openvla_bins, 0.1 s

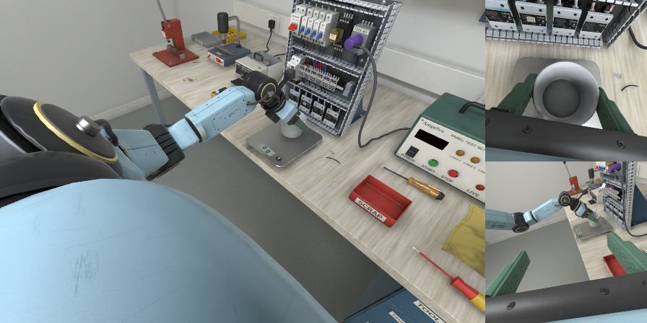R 341 49 227, -56 -41 71, 82 -37 43, 110. L 166 -135 744, 59 25 77, 50 63 -59, 79. Camera 535, 0 -68 -73

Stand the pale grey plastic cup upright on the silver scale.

128 128 128 128 128 128 255 127 129 129 128 128 128 178
